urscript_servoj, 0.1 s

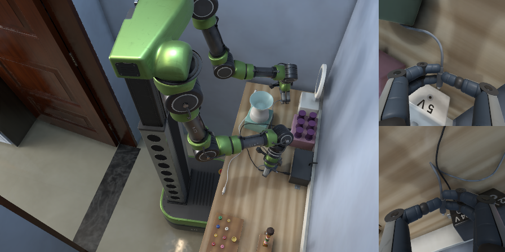R joints -23 2 81 -24 -110 -40, 422 -123 892, 7 4 -100, 49 87 7, 2, tips 0 -9 124, 12 9 130, -12 11 131. L joints 13 6 71 -25 -78 -85, 478 320 858, 7 -26 -96, -21 94 -27, 2, tips 0 7 123, 12 -10 130, -12 -13 130. Torso joints 828. Base. Camera 282 -830 2318, -17 53 -83, 98 16 -10
servoj([-0.3935, 0.0396, 1.4178, -0.4213, -1.9237, -0.6978]) # right
rq_move(252) # right
set_thumb([0.000, -0.009, 0.124]) # right
set_index([0.012, 0.009, 0.130]) # right
set_middle([-0.012, 0.011, 0.131]) # right
servoj([0.2229, 0.1124, 1.2477, -0.4376, -1.3681, -1.4780]) # left
rq_move(251) # left
set_thumb([0.000, 0.007, 0.123]) # left
set_index([0.012, -0.010, 0.130]) # left
set_middle([-0.012, -0.013, 0.130]) # left
set_torso([0.828])
set_base([0.000, 0.000, 0.0000])

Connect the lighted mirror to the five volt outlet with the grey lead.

servoj([-0.5651, 0.1534, 1.1771, -0.5129, -1.7973, -0.8310]) # right
rq_move(255) # right
set_thumb([0.000, 0.007, 0.113]) # right
set_index([0.012, -0.007, 0.119]) # right
set_middle([-0.012, -0.007, 0.119]) # right
servoj([0.2478, 0.1054, 1.2508, -0.4300, -1.2091, -1.8190]) # left
rq_move(255) # left
set_thumb([0.000, -0.006, 0.114]) # left
set_index([0.012, 0.006, 0.119]) # left
set_middle([-0.012, 0.004, 0.119]) # left
